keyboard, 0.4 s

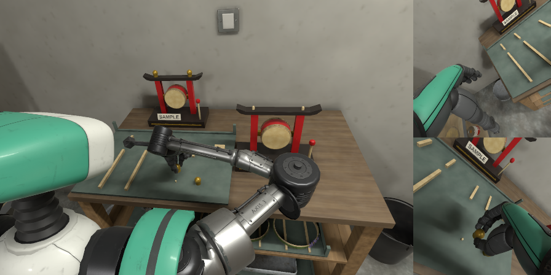R -150 575 605, 0 100 1, 16 -1 99, 15, tips 14 31 124, 24 61 126, 6 61 125, -10 40 60, -21 40 54. L -556 404 550, 0 100 0, -15 0 -99, 96, tips 15 12 123, 21 -106 124, 4 -106 125, -12 -107 122, -28 -104 102. Base. Camera 1436, -5 61 79, 100 9 0

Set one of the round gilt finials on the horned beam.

R> d63 r82 w21 x14 thumb 1 1 0 index 0 -1 0 ring 0 1 -3 little 0 1 -1
